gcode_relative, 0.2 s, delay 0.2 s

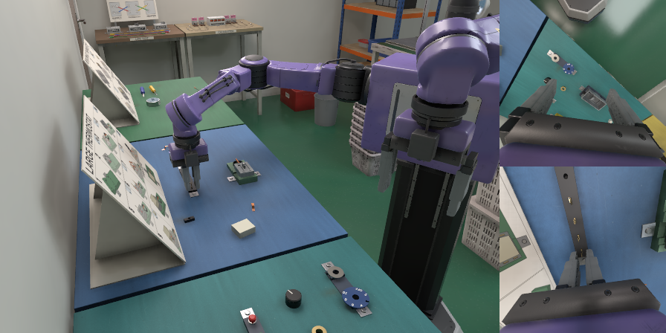R 502 -476 877, -1 0 -100, -86 50 1, 16. L 540 101 1099, 0 0 -100, 0 100 0, 94. Camera 1083 216 1426, -67 -56 -49, -63 77 -2

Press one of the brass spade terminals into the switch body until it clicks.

T1 G91 G1 X0.4 Y0.0 Z-0.1
